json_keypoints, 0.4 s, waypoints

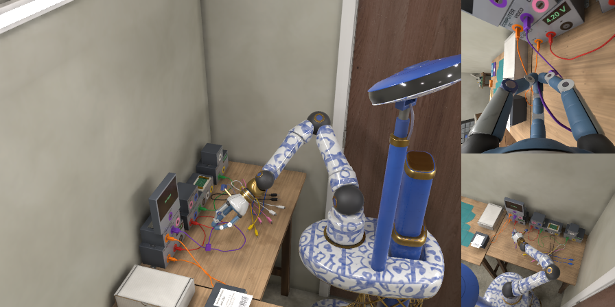R 543 108 973, 66 52 -53, -43 -32 -85, 0, tips 0 -8 148, 7 4 148, -8 5 149. Base. Camera 140 1453 2189, 20 -82 -54, -98 -21 -4
{"arm": {"points": [463.9, 44.8, 1037.6, 547.8, 110.9, 982.0, 539.2, 104.5, 964.9], "thumb": [0.0, -7.5, 148.4], "index": [6.7, 4.0, 147.9], "middle": [-7.7, 4.7, 148.6]}, "base": [0.0, 0.0, 0.000]}

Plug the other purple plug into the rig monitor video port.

{"arm": {"points": [442.3, 32.9, 974.1, 526.0, 92.9, 911.1, 512.4, 83.5, 889.8], "thumb": [0.0, 8.7, 139.7], "index": [-10.2, -6.1, 136.3], "middle": [11.9, -7.3, 135.9]}, "base": [0.2, 0.0, 0.000]}
